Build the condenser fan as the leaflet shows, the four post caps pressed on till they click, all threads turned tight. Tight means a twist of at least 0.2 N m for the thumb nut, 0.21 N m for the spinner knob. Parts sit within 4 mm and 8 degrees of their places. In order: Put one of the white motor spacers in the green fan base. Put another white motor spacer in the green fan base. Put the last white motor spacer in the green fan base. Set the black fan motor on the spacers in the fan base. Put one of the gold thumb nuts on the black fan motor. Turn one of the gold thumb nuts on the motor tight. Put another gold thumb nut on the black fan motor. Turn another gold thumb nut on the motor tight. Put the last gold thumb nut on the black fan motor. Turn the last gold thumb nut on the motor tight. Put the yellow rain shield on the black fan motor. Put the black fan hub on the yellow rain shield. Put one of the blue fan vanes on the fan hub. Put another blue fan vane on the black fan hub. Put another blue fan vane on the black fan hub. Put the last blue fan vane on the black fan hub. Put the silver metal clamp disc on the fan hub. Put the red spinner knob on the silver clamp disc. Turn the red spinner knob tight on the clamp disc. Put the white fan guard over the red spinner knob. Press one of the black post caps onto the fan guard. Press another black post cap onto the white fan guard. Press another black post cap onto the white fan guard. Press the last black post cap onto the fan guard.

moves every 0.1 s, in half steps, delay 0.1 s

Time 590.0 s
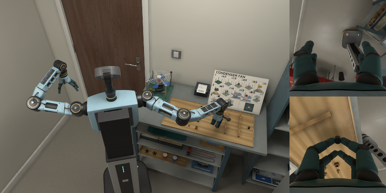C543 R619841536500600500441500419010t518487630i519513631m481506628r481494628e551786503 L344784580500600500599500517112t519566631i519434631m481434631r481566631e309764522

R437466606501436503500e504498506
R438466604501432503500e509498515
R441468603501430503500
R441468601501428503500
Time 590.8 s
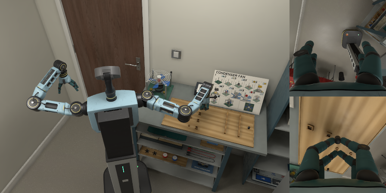C543 R600831570500600499517499401010t518487630i519513631m481506628r481494628e555783510 L344785581500600500599500517112t519566631i519434631m481434631r481566631e309764522

R445470592501424503500e521490550
R447470593502422501500e521486554
R448472591502422501500e520490558
R447472588500422500500
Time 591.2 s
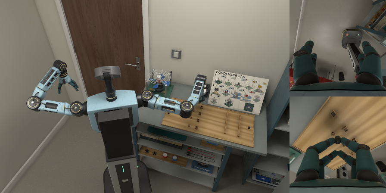C543 R592826586500600499558499418010t518487630i519513631m481506628r481494628e558781518 L344785581500600500599500517112t519566631i519434631m481434631r481566631e309764522

R447472588499424502500
R447470588500424500500
R446470590502424501500
R446470590502424501500
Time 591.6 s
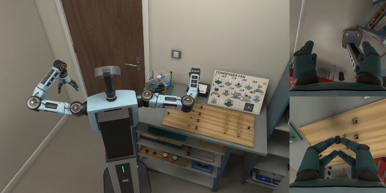C543 R583822601500600498587499451010t518487630i519513631m481506628r481494628e561778529 L344785581500600500599500517112t519566631i519434631m481434631r481566631e309764522

R446470590499424502500
R445470592500424500500
R444470594500426500500
R444470596502426501500
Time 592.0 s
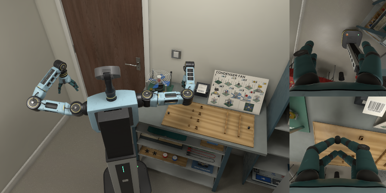C543 R574817616500600498600499492010t518487630i519513631m481506628r481494628e561775543 L344785581500600500599500517112t519566631i519434631m481434631r481566631e309764522

R441468597502428501500
R440466599502430501500
R439466602500432500500
R438466604501436498500
